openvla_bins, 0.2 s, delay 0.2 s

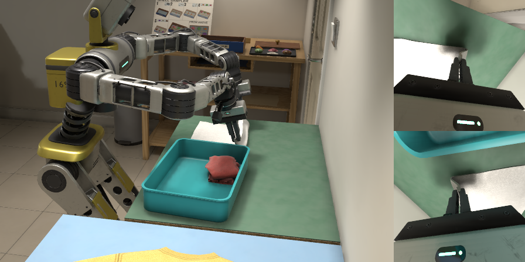R 130 21 1600, 28 84 46, -95 16 28, 5. L 166 -65 1818, 25 91 34, 96 -18 -23, 4. Base. Camera 1473, 2 -93 -37

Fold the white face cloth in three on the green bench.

118 136 134 118 132 121 16 118 136 133 126 132 119 0 128 128 128
